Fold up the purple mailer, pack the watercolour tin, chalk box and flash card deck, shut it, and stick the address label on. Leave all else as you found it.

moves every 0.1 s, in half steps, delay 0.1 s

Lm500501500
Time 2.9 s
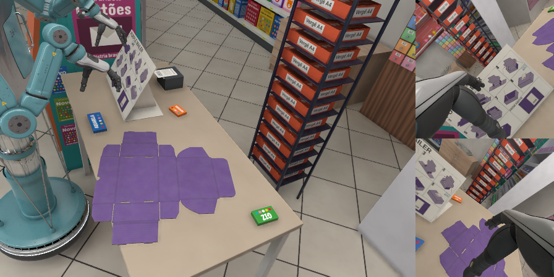C540 R423655483500600500596500529096t515488623i521606624m504606625e375659433 L410656578500600500404500471096t515512623i521394624m504394625e333640609

L525494505497498507500t500494501i500506501m500506500
L566484514494494513500t500489501i500511501m500512500
L595482517494492520500t500488501i500512501m500512500
L605486517492490522500t500487500i500512500m500512500
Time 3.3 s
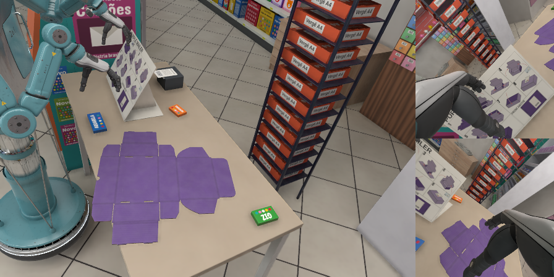C540 R423654483500600500596500529096t515488623i521606624m504606625e375659433 L419654580494600497405493468086t515504624i521403626m504403625e340638607

L603494519492490522500t500488500i500511500m500512500
L603504519492492522500t500488500i500511500m500512500
L597512518492492520500t500488500i500511500m500512500
L589514518493492518500t500489500i500511500m500512500
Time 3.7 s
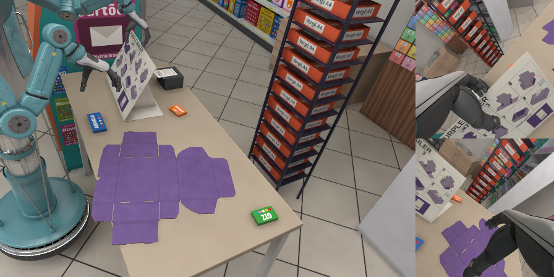C540 R423654483500600500596500529096t515488623i521606624m504606625e375659433 L440653583477597490410475463057t515489624i521417626m504417625e361629599

L576516516495492515500t500490500i500512500m500512500
L547510510t500491500i500506500m500505500
Lt500496500i500506500m500505500
Lt500497500m500503500
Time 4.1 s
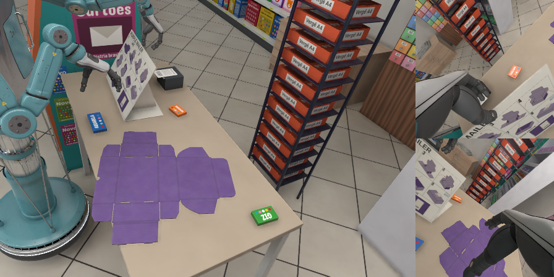C540 R424655483500600500596500529096t515488623i521606624m504606625e375659433 L452656585468594485415465461033t515477625i521429626m504429625e376617589

Lt500498499i500503499m500501499
Lt501486497i500509498m500505499
L498512498t500496500i500504500m500505500
L487528496t500498501m500504501
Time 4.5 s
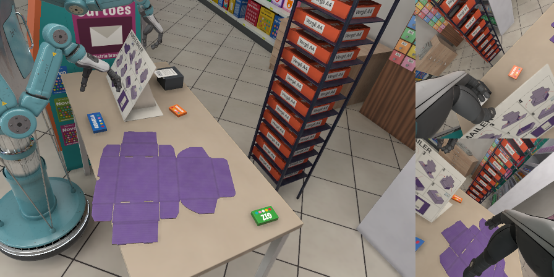C540 R423655483500600500596500529096t515488623i521606624m504606625e375659433 L452656585469594486415466461020t516469623i521437624m504433625e375618589

L481540495t500501500i500500501m499500500
L478544494t501488496i500509497m500504498
L482534493t500499500i500502500m500501500
L491518496t500492498i500505498m500504499
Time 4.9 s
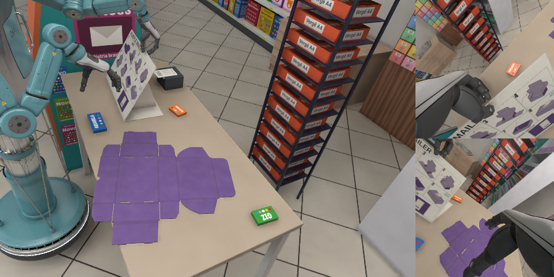C540 R423655483500600500596500529096t515488623i521606624m504606625e375659433 L448664584469594486415466460010t516464622i521441624m504437624e372623590

Lt501488496i499508497m500505498
L500500500t499505502i500496501m500499501
Lt499510503
Lt499510503m500499502
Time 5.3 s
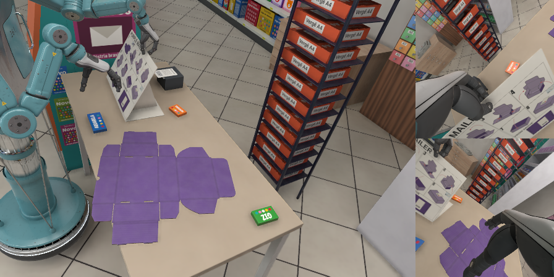C540 R423654483500600500596500529096t515488623i521606624m504606625e375659433 L447665584469594486415466460008t516463623i521442624m504439624e371625590

Lt500504501m500504500
Lm500505500
Lm500505500
Lt500499500m500505500
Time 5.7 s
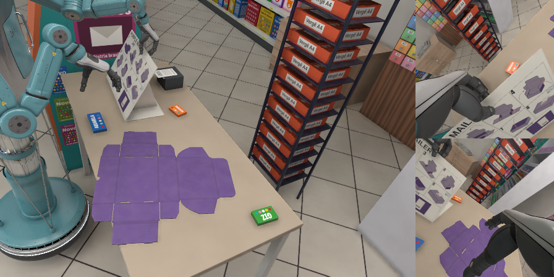C540 R423654483500600500596500529096t515488623i521606624m504606625e375659433 L447665584469594486415466460016t515470625i521437625m504441625e371625590

Lm500505500
Lm500505500
Lt500493498i500504499m500502498
Lt501486496i500508497m500503497
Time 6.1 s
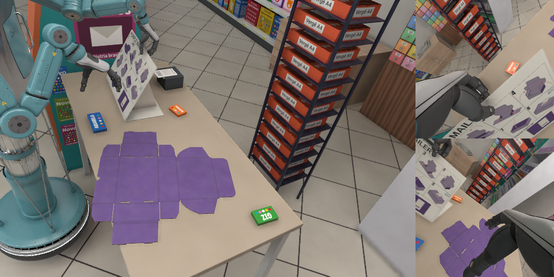C540 R423655483500600500596500529096t515488623i521606624m504606625e375659433 L448665584469594486415466460013t515469625i521437625m504446626e371625590

Lt502482494i499511496m501504497
hold
Lm501506497
L499500504i500504499m500507497
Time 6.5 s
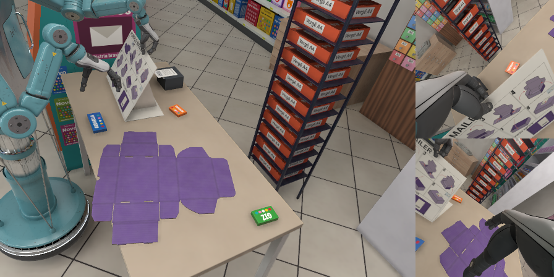C540 R423654483500600500596500529096t515488623i521606624m504606625e375659433 L447665584469594486415466461000t516460622i520446622m505446625e371625590

L491500528
L482500556
L477500572t500490497i500505499m500507497
L477500573m500507497
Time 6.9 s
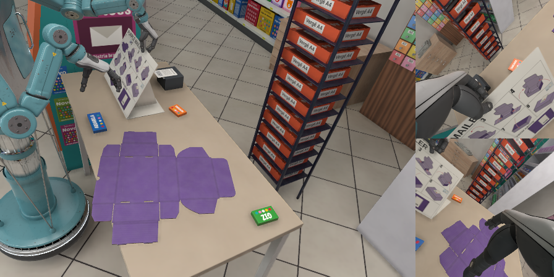C540 R423655483500600500596500529096t515488623i521606624m504606625e375659433 L445665591469594486415466461000t516460622i520446623m504447625e369625593

L479498571t500489496i500506498
L477500572t500488496m501508497
L477500572i500507498
L478498567
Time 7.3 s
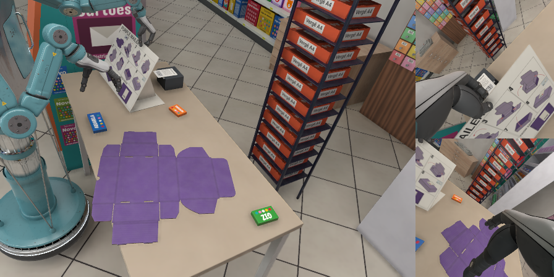C540 R423655483500600500596500529096t515488623i521606624m504606625e375659433 L440665606469594486415466461000t516460623i521446623m504448625e364624600

L486500543
Lt499487495i499508497
L500500500
hold
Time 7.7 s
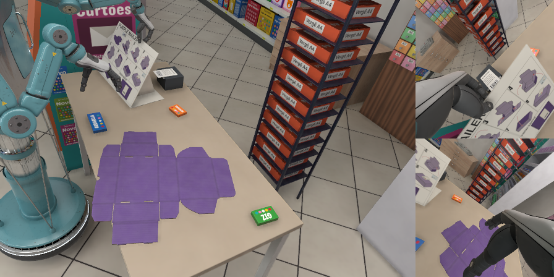C540 R423655483500600500596500529096t515488623i521606624m504606625e375659433 L438665614469594486415466461000t516460623i521446624m505449625e361623604

hold
L493500497500508500500
L487500496500518500500
L483500495500522500500
L483500497500520502500
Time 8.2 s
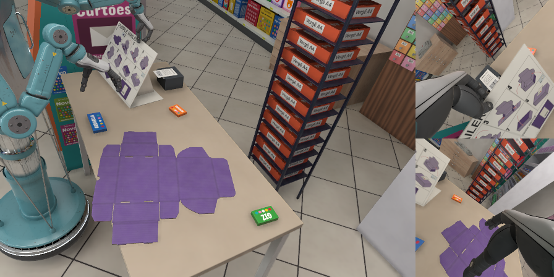C540 R423655483500600500596500529096t515488623i521606624m504606625e375659433 L437665613469594487412466466000t516460623i520446624m505449625e360624604

L487500498500512502500
L496500499500506500500
hold
hold
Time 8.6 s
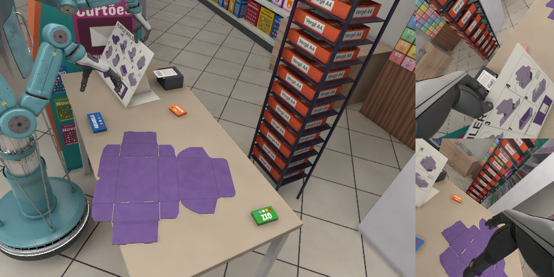C540 R423655483500600500596500529096t515488623i521606624m504606625e375659433 L434665613467594491410466474000t517460623i520446624m505450625e358625606

Lt499490497i500507498m500505498
Lt500497499i500502499m500502499
Lt500501500i500499500m500499500
Lt500501500
Lt500501500i500498500m500498500
Lt500502500i500498500m500497500
Lt499506500i500494500m500492500
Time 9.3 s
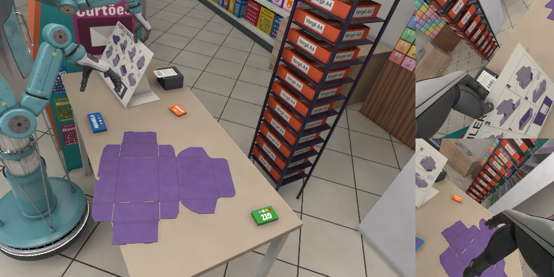C540 R423655483500600500596500529096t515488623i521606624m504606625e375659433 L435665613467594491410466474001t517462624i521444624m505448625e358625606

Lt499512500i500490501m500486500
Lt499510501
Lt499506501
hold
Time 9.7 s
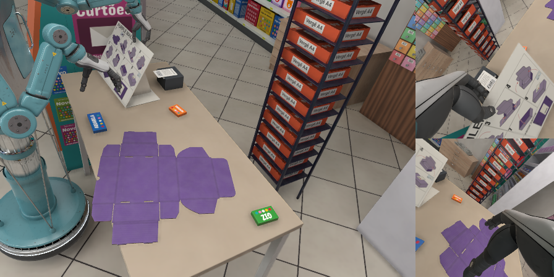C540 R423655483500600500596500529096t515488623i521606624m504606625e375659433 L435665613467594491410466474022t516472624i521435625m505436625e358625606

hold
Lm499499500
hold
L500496502
L509480506
L516464507
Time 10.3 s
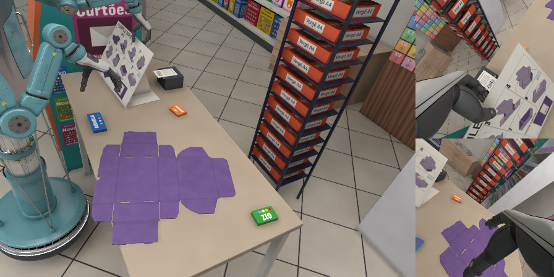C540 R423655483500600500596500529096t515488623i521606624m504606625e375659433 L435665613467594491410466474026t515474625i521433625m504433625e358625606

L514454489e517474503
L504456465
L493460442
L487466431
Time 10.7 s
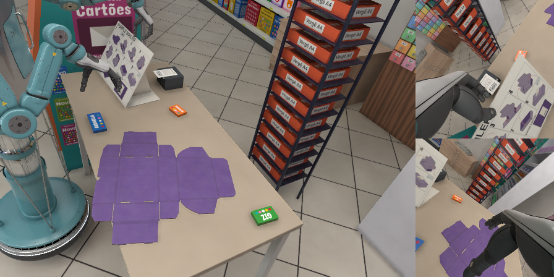C540 R423655483500600500596500529096t515488623i521606624m504606625e376659433 L437656611467594491410466474026t515474625i521433625m504433625e361621606

L491480453
L497494482
hold
hold
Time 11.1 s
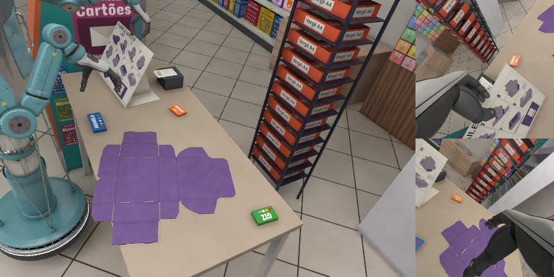C540 R423654483500600500596500529096t515488623i521606624m504606625e376659433 L435652601467594491410466474026t515474625i521433625m504433625e361622605

hold
B500497499
B499489496
B498476492
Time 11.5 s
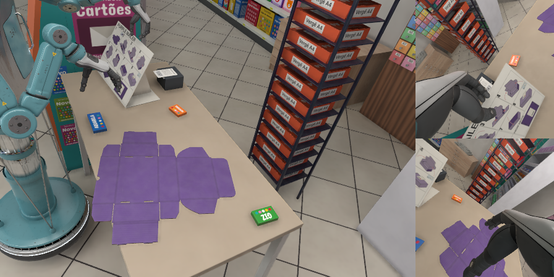C540 R423654483500600500596500529096t515488623i521606624m504606625e376659432 L435652601467594491410466475026t515474625i521433625m504433625e361622604

B497464488
B496454484
L501498496 B496446481
B495440479
